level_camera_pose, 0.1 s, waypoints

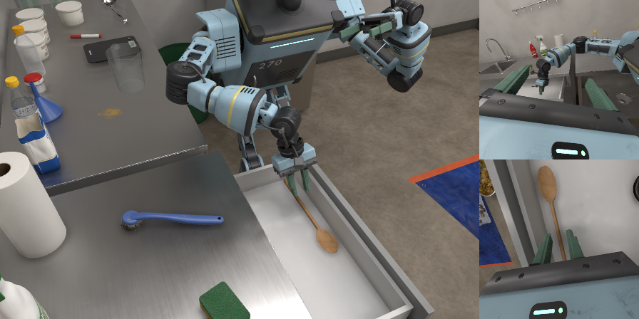R 165 795 716, 24 94 -25, -92 14 -37, 28. L 338 489 1046, -84 7 -53, -47 41 79, 110. Camera 1665, -1 69 73, 100 1 0
R541699429524594475408514463028 L584622511416507447453541579110

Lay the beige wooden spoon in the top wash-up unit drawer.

R534683432515595474408504462028
